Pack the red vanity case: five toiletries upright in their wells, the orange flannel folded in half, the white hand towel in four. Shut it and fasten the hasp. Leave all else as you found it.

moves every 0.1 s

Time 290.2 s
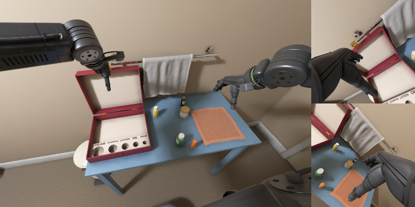C546 R564578337500600500472500596081t513490603i518589604m503590605r489590602l476588586e617515258 L455570353500600500528500404080t513510603i518411604m503410605r489410602l476412586e407518276

R499499498 L499499498
hold
Ri501500500r500491501l500498501
R500499499m501500500r500464495l502480506
Ri502500500m502500500r502447472l505455497
Rr502459456l506450473
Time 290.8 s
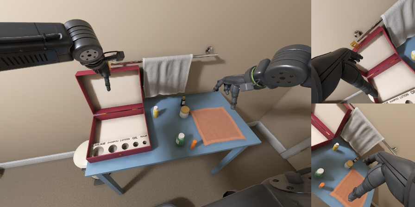C546 R564578337500600500472500596081t513490603i519589604m504590605r490551594l479563591e617515258 L455570353500600500528500404080t513510603i518411604m503410605r489410602l476412586e407518276

Rr502482464l503470461
Rl502491470
Rl500500487
Rr500501496
R499496498r500501497 L500497499
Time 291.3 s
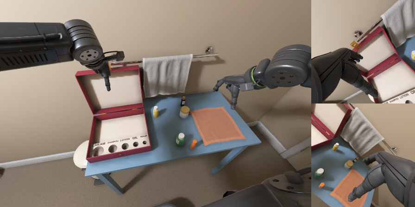C546 R564578337500600500472500596081t513489603i520589604m505590605r492534557l482532551e617515258 L455570353500600500528500404080t513510603i518411604m503410605r489410602l476412586e407518276

R499489498r500500498e500491501 L500490499e501491501
R499480499r500500499e500482501 L499481499e501482501
R499475499e500475502 L499474498e500476501
R499476498e500475503 L499475498e500475501
R499482498e501482502 L499482498e500482501
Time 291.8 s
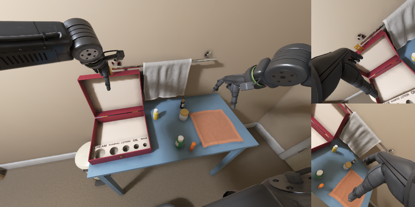C546 R564577337500600500472500596081t513489603i520589604m505590605r492534555l482532551e617516258 L455569353500600500528500404080t513510603i518411604m503410605r489410602l476412586e407519276

L499491499
hold
hold
hold
hold
B501500500
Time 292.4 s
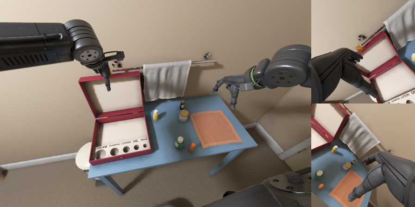C546 R563578337500600500472500596081t513489603i520589604m505590605r492534555l482532551e617516258 L455570353500600500528500404080t513510603i518411604m503410605r489410602l476412586e407518276

B507499497
B519496492
B532493486
B542490481
B548489479
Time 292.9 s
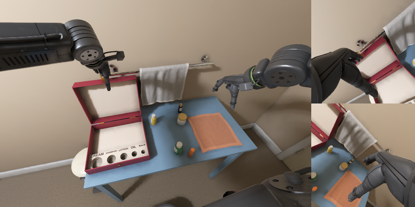C545 R563577337500600500472500596081t513489603i520589604m505590605r492534555l482532551e617516260 L455570353500600500528500404080t513510603i518411604m503410605r489410602l476412586e407518278

B549489479
B544491481
B535493484
B522495490
B509498496
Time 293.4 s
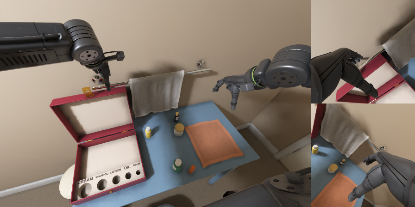C546 R564578336500600499472501596081t513489603i520589604m505590605r492534555l482532551e617515256 L455570352500600499528499404080t513510603i518411604m503410605r489410602l476412586e407517275

hold
R500498496
hold
hold
hold
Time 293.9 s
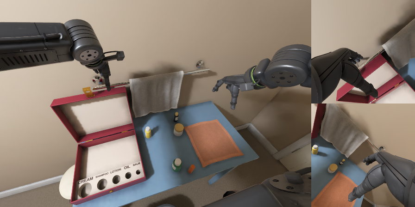C546 R564578337500600500472500596081t513489603i520589604m505590605r492534555l482532551e617516259 L455570353500600500528500404080t513510603i518411604m503410605r489410602l476412586e407518277

hold
hold
hold
hold
hold
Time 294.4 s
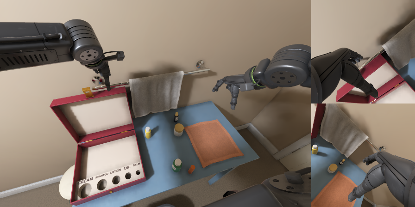C546 R564578337500600500472500596081t513489603i520589604m505590605r492534555l482532551e617516258 L455570353500600500528500404080t513510603i518411604m503410605r489410602l476412586e407518277

hold
hold
R500500499
R502503503500498501500e504509505
R505510510500496503500e509521510
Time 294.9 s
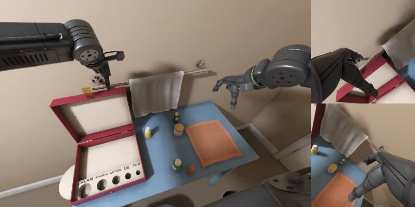C546 R564578337500600500472500596081t513489603i520589604m505590605r492534555l482532551e617516258 L455570353500600500528500404080t513510603i518411604m503410605r489410602l476412586e407518277

R508521520500493505500e514536517
R509535528500489506500e516550524
R506550534499485506500e514566534
R498566536499480505500e507575543
R485580535499475503500e498580549
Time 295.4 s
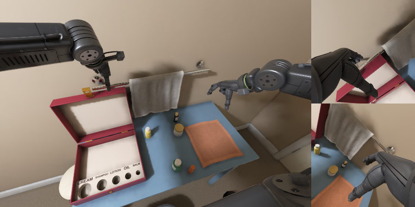C546 R567591347492600498459499591081t513489603i520589604m505590605r492534555l482532551e623537269 L455570353500600500528500404080t513510603i518411604m503410605r489410602l476412586e407518277

R471590531501471501500e487580554
R457593525502469499500e475577555
R446590519503467497500e466567554
R441580512505467495500e460555551
R444566507506470494500e460543543
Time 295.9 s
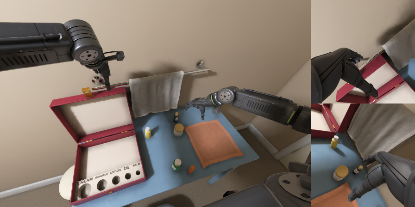C546 R550631360494600495422498562081t513489603i520589604m505590605r492534555l482532551e613567290 L455570352500600500528500404080t513510603i518411604m503410605r489410602l476412586e406518276

R453550503506475495500e464532534
R466533500504482496500e473521524
R480518499503489497500e484511513
Re492504507
hold
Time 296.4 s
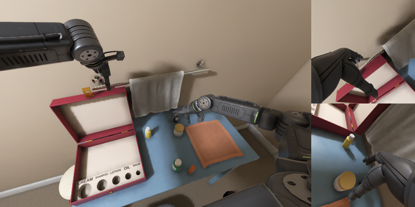C546 R537645361500600499408500540081t513489603i520589604m505590605r492534555l482532551e603576300 L455570352500600500528500404080t513510603i518411604m503410605r489410602l476412586e407518276

hold
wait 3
R499498498
hold
hold
hold
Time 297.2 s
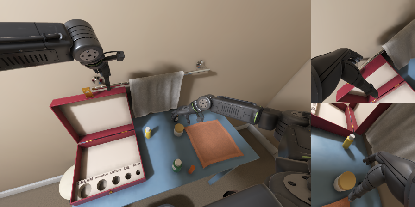C546 R537645361500600500408500540081t513489603i520589604m505590605r492534555l482532551e603576300 L455570352500600500528500404080t513510603i518411604m503410605r489410602l476412586e407518276

R500509497t500503501i500494501m500497500
R500521496500500501500t500505501i500492501m500495500
R500533495m500495500
R500538495t500505500i500495500m500495500
R500536496t500506500i500495500m500495500
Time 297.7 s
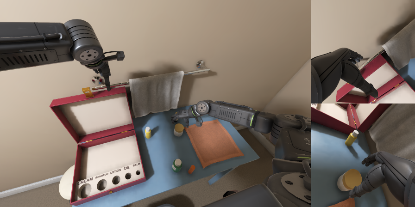C546 R537655360499600500408499540074t513495604i520580605m505584605r492534555l482532551e601580300 L455570352500600500528500404080t513510603i518411604m503410605r489410602l476412586e407518276

R499530497t500506500i500495500m500495500
R499518498t500506500i500495500m500495500
R499508498t500506500i500495500m500495500
Rt500506500i500495500m500495500
Rt500506500i500495500m500495500
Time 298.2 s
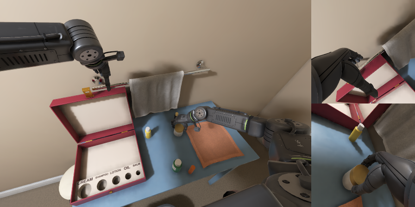C546 R537663359499600500408499540056t513505604i520572605m505576605r492534555l482532551e599584300 L455570352500600500528500404080t513510603i518411604m503410605r489410602l476412586e407518276

R500499499t500505500i500495500m500495500
Rt499500500i501500500m500495500
Rm500495500
Rt500504500i500498500m500499500
Rt501514499i499494499m500496499r500500498l501501498
Rt502522497i499490499m500492498
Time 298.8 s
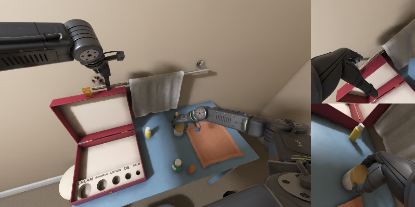C546 R537663359499600500408500540050t512507604i520569605m505571605r492534555l482533550e599584300 L455570352500600500528500404080t513510603i518411604m503410605r489410602l476412586e407518276

Rt502523497i499490499m500490498r500500497l501500498
Rt501523497i499488499m500488498l500500498
Rr500500498
Rr500500498l501500498
Rr500500498
Rr500500498l500500498
hold
R499497499t502523496m500489498r500500498l500500498
